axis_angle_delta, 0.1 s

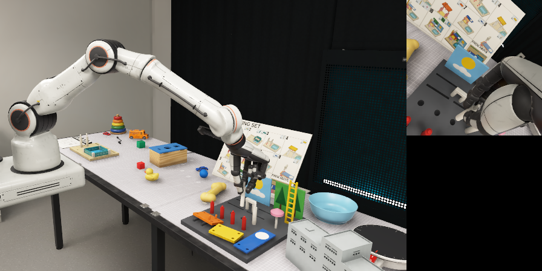R 557 -533 132, 0 0 -100, 100 1 0, 4, tips 22 54 177, 34 78 178, 9 81 178, -14 59 83, -31 59 75. Base. Camera -280 -1204 587, 67 70 -25, 73 -68 3

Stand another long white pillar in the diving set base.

position: -0.1 3.3 2.6; rotation: 0.03 0.02 1.00 2.0; gripper: 0.0; thumb: 0.1 0.6 -0.2; index: -0.1 -0.3 -0.1; middle: 0.0 -0.2 -0.2; ring: 0.0 0.0 0.0; little: 0.1 0.0 0.0
base: 0.0 0.0 0.0
